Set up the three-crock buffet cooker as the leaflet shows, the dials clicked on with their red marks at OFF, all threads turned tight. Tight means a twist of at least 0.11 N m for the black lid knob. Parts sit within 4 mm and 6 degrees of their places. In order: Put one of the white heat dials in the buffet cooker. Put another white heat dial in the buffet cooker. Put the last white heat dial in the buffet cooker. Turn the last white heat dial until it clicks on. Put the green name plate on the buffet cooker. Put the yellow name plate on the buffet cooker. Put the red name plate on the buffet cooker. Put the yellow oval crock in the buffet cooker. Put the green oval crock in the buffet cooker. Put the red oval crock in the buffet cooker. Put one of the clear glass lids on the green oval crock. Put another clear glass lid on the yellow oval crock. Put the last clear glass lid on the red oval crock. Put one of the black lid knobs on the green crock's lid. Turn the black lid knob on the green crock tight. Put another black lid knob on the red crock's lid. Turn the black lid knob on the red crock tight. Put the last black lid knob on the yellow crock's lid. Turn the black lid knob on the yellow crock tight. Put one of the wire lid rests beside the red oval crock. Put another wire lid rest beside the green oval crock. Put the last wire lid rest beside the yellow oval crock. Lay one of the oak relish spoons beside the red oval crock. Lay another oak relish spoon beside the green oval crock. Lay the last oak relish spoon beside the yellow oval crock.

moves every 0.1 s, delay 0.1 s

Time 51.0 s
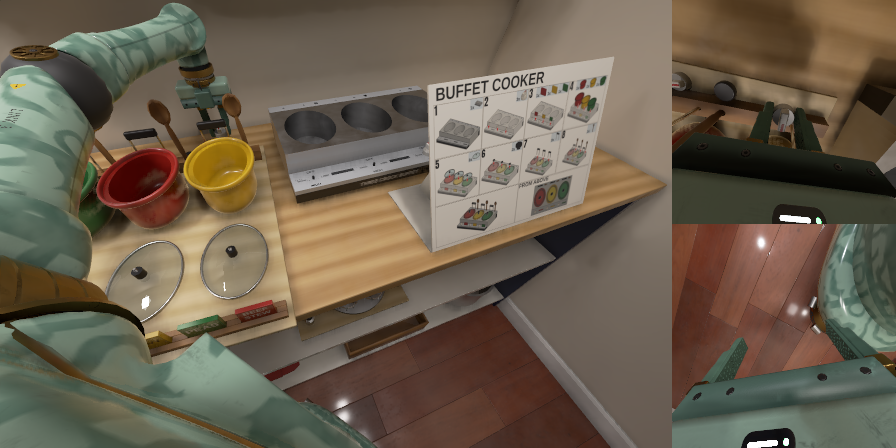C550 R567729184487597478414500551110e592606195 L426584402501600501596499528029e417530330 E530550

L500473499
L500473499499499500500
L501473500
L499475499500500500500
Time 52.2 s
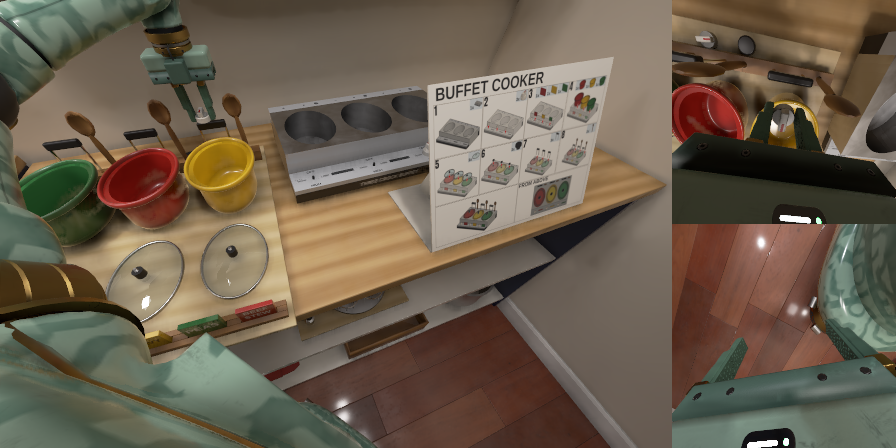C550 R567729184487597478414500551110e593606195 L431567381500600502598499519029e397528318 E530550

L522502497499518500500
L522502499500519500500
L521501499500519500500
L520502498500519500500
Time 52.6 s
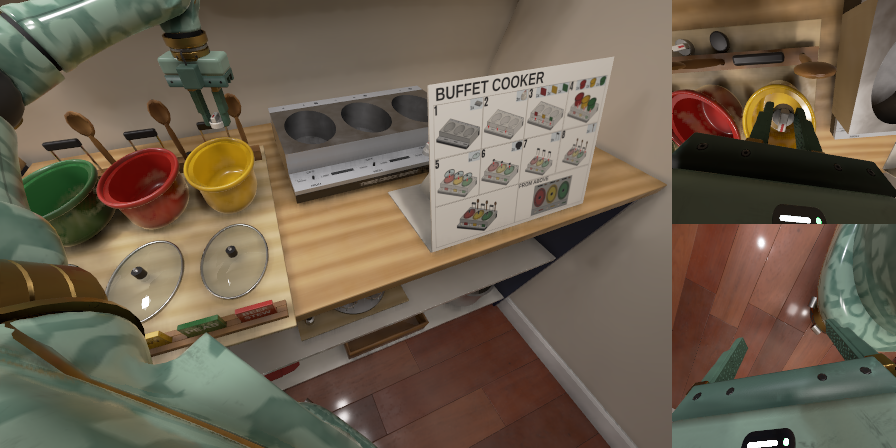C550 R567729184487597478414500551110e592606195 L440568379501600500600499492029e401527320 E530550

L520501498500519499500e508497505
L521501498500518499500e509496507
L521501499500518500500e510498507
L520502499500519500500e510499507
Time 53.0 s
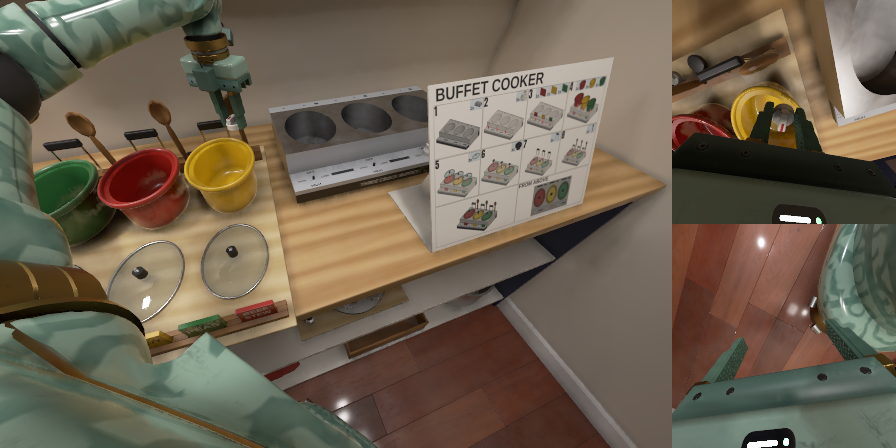C550 R567729184487597478414500551110e592606195 L449569378501600500594499465029e405526323 E530550

L521501499500519500500
L521500498500518500500
L520501498500518500500
L520502499500519500500
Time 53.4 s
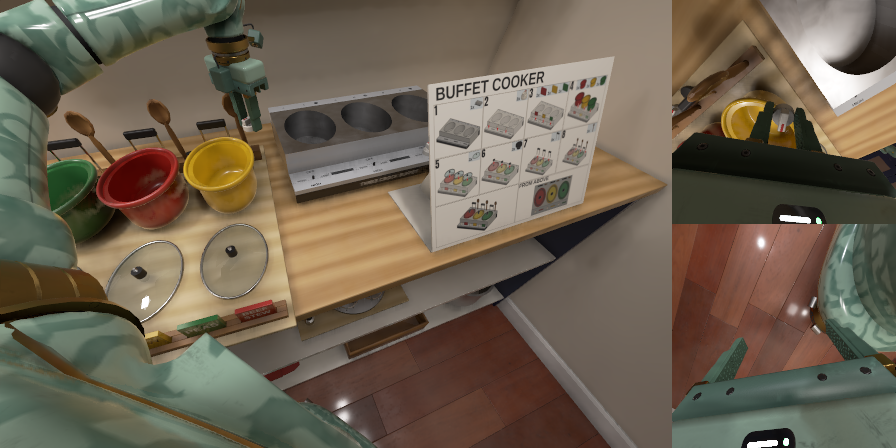C550 R567729184487597478414500551110e593606195 L458569378501600500580499440029e410526326 E530550

L520501499500519500500
L520501498500518500500
L521501498501518499500
L520501499500519499500
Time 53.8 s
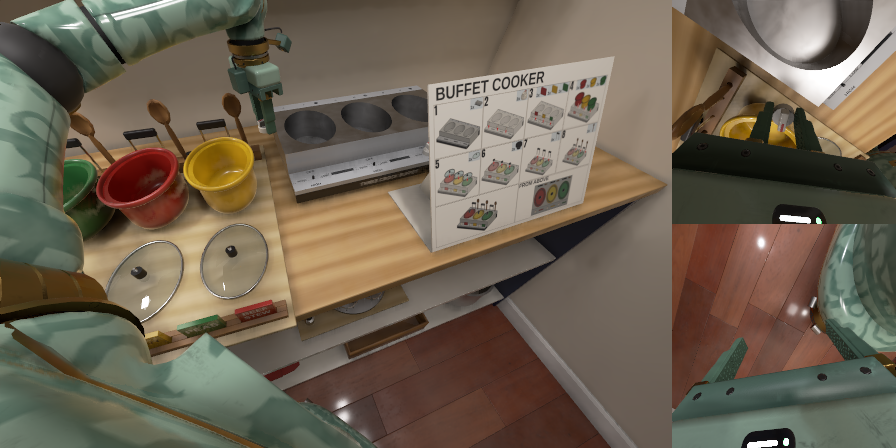C550 R567729184487597478414500551110e593606195 L467570377500600500560499420029e415526329 E530550

L520501499500519500500
L521501498500518500500
L521501498500518500500
L520501498500518500500
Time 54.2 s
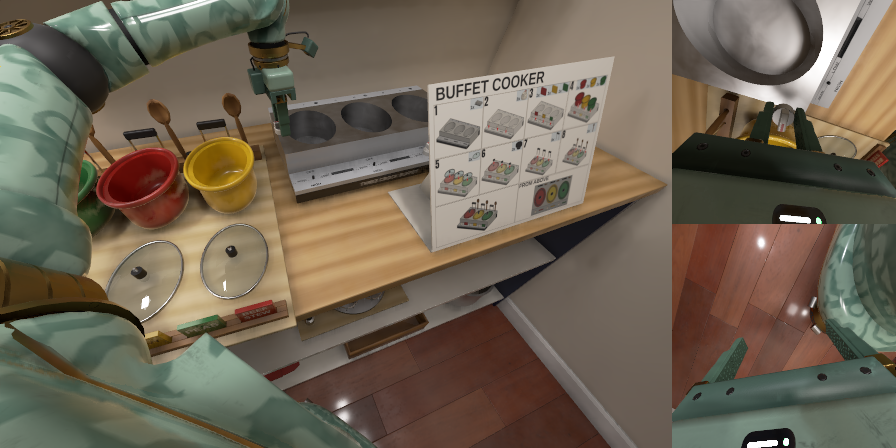C550 R567729184487597478414500551110e593606195 L476570377501600500535499406029e421527331 E530550

L520501499500519500500
L521501499501519500500
L521501498501519500500
L520501498500518500500
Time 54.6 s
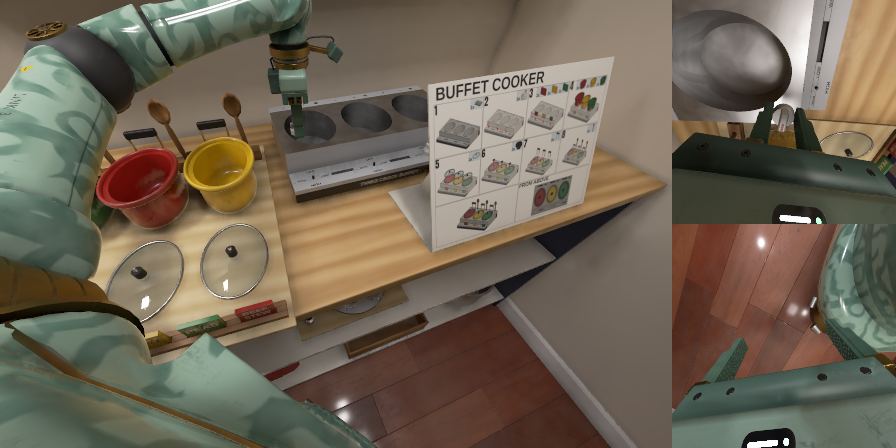C550 R567729184487597478414500551110e593606195 L485571376500600500508500400029e428528334 E530550

L520501498500519500500
L521501499500519500500
L520501499500518500500
L520502498500518500500
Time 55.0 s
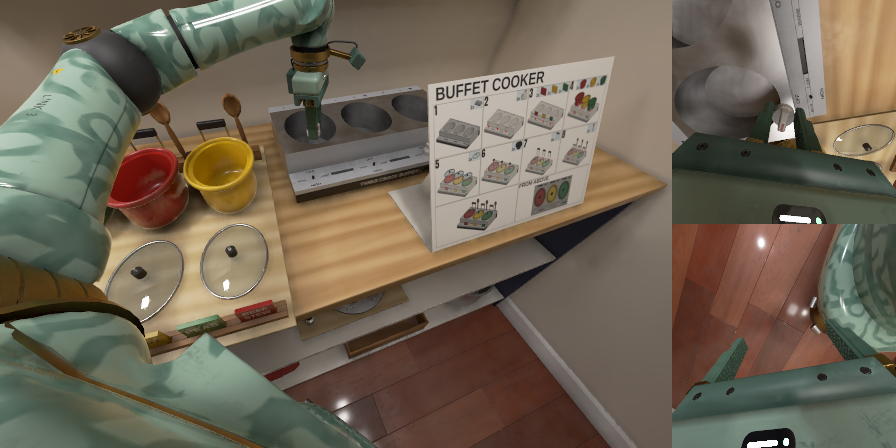C550 R567729184487597478414500551110e593606195 L494572376500600500479500402029e436529335 E530550

L520501498500519500500
L521501499501519500500
L520501499501518500500
L520501498500518500500
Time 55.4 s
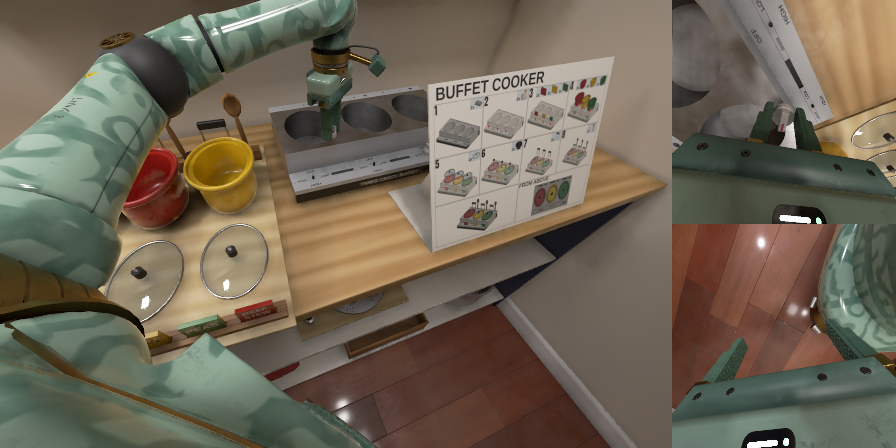C550 R567729184487597478414500551110e593606195 L502573375500600500453500412029e444531336 E530550

L520501498500519500500
L521501498500518500500
L521501499500518500500
L520501499500518500500
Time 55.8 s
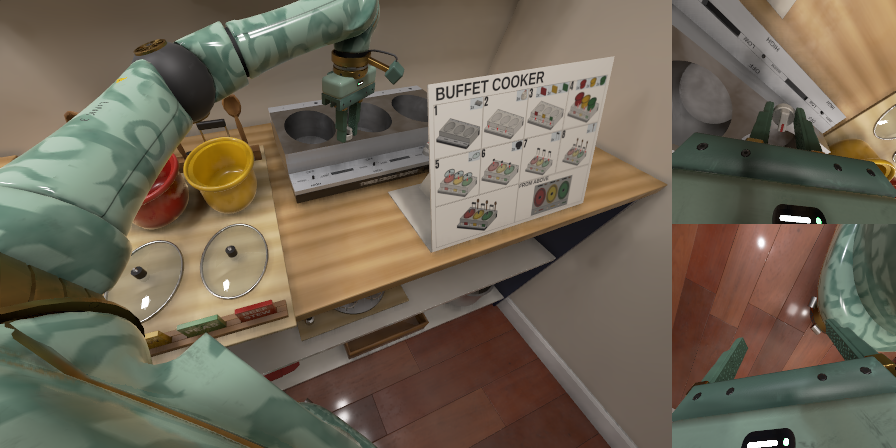C550 R567729184487597478414500551110e593606195 L512573374500600500430500428029e453533337 E530550

L520501498501519500500
L520501498501519499500
L521504498500519499500
L520509498500518500500
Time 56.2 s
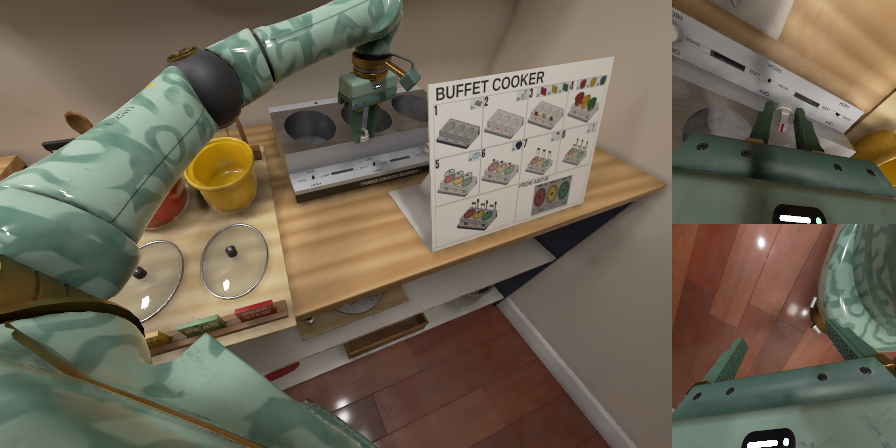C550 R567729184487597478414500551110e593606195 L520574374501600500413501451029e462535336 E530550

L516518499501515500500
L511524499501510500500
L506523499500506500500
L503516499
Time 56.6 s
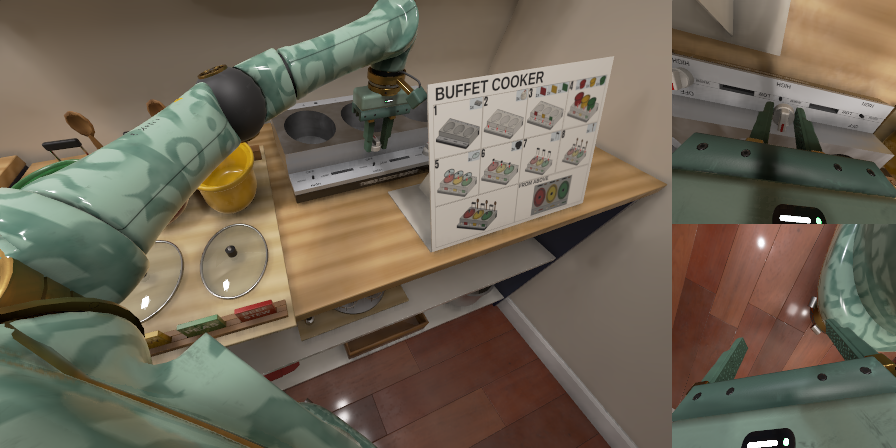C550 R567729184487597478414500551110e593606195 L527583373500600500405500469029e467541334 E530550

L500508500
L499502500
hold
hold
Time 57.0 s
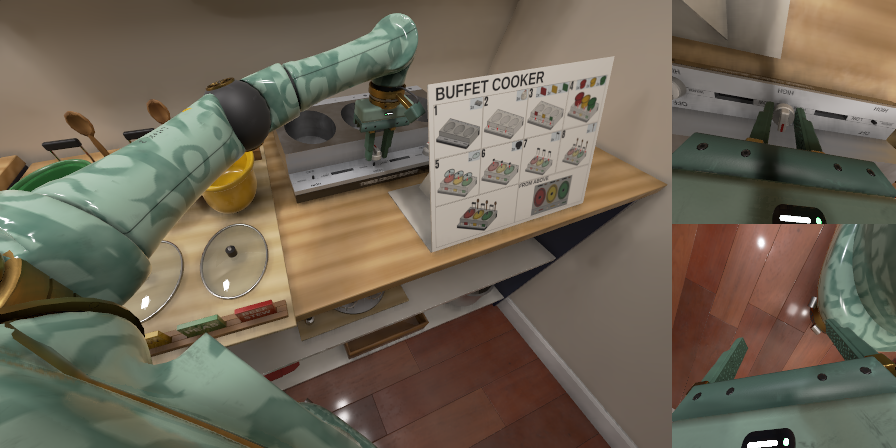C550 R567729184487597478414500551110e593606195 L527586374500600500405500470029e467542334 E530550

hold
L499506500500499500500
L499512501499498499500
L500512501
L500510501500499500500
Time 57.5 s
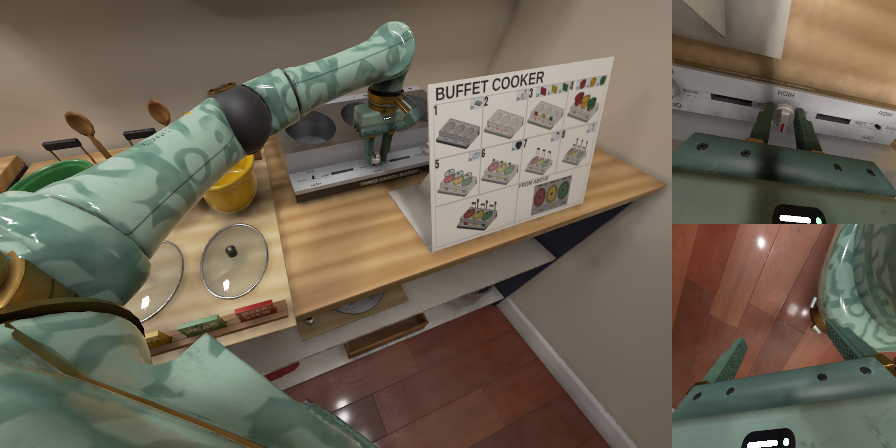C550 R567729184487597478414500551110e593606195 L527590374501600499405501469029e467544334 E530550

L500505500
hold
hold
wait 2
L499503499
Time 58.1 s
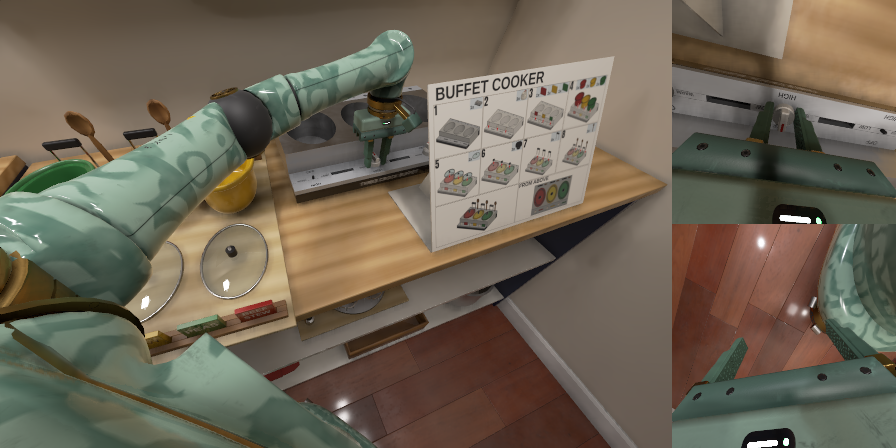C550 R567729184487597478414500551110e593606195 L527591374501600499405501468029e467545334 E530550

L499507499
L499509500
L499510500
L499511500
